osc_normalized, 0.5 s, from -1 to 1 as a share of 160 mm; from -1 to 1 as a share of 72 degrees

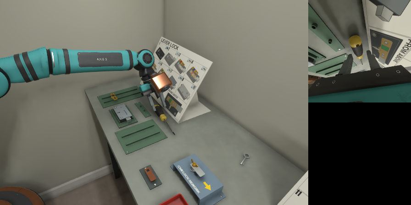R 798 -472 47, -15 -48 -87, 85 -51 14, 42. Camera 189 -865 574, 68 47 -57, 56 -83 -2

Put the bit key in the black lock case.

[0.013, -0.230, 0.092, 0.041, 0.022, 0.602, 0.34]
